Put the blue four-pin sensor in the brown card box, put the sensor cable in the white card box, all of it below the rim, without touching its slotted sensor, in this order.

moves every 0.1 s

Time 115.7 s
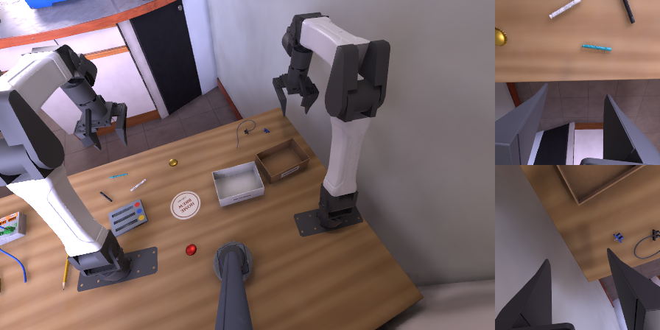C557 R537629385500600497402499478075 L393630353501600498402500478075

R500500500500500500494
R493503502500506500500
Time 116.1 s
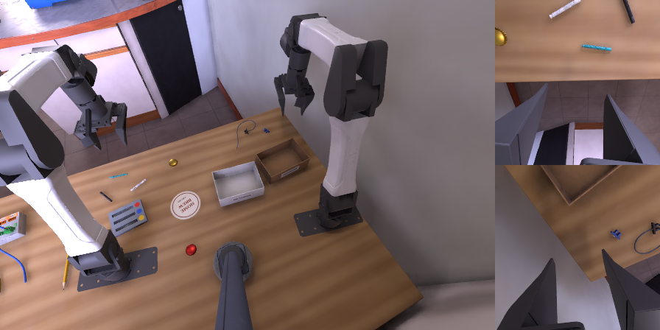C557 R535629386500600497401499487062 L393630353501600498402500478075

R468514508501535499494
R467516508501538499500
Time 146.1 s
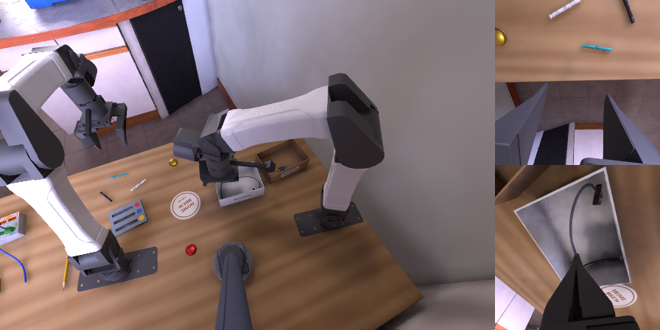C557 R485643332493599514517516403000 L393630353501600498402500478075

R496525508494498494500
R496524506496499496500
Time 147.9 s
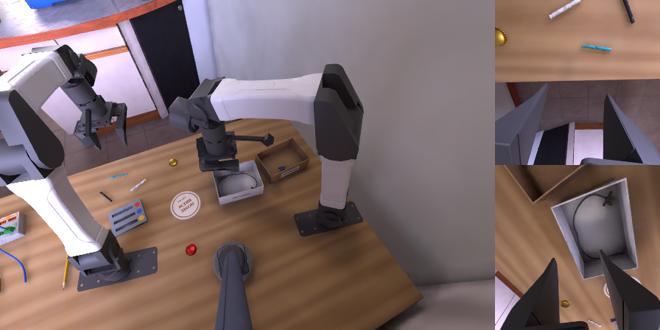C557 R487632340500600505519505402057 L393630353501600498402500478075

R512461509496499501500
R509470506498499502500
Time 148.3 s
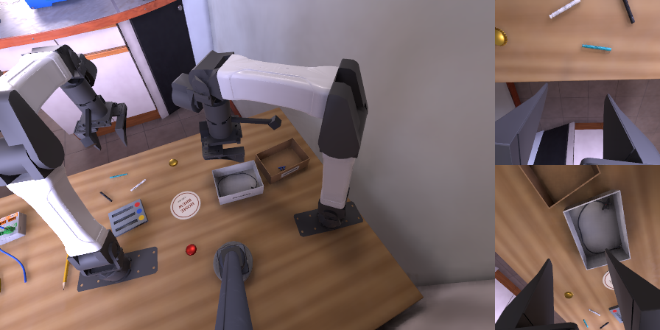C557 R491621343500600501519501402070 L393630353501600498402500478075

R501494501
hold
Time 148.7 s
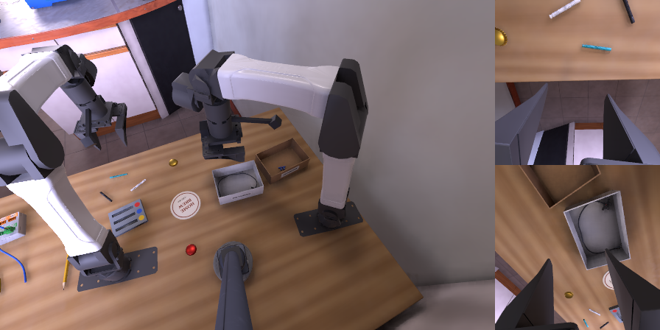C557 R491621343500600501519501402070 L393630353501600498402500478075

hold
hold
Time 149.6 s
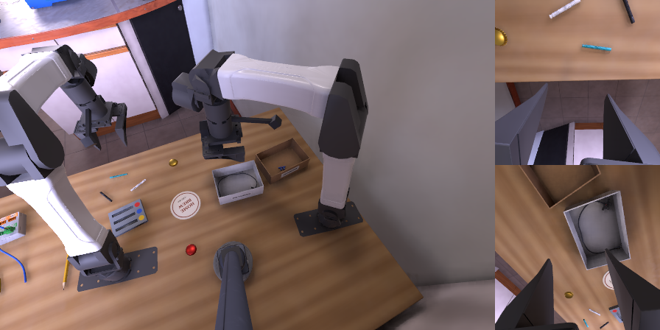C557 R491621343500600501519501402070 L393630353501600498402500478075

done
